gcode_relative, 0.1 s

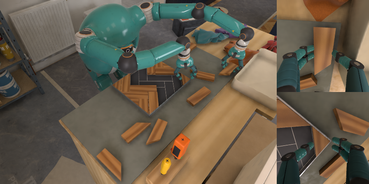R 530 108 54, 18 19 -97, 68 69 26, 48, tips 0 -33 146, 12 32 147, -12 31 147. L 668 376 41, 0 0 -100, 100 0 0, 44, tips 0 32 145, 12 -29 147, -12 -29 147. Base. Camera 898 -661 841, -46 47 -76, 71 71 1

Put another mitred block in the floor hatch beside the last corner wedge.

T1 G91 G1 X-1.7 Y-8.5 Z10.5 A-0.3 B0.3 C-0.8 S55.0
T2 G91 G1 X-0.6 Y-1.4 Z11.6 A0.0 B-0.3 C0.7 S29.1
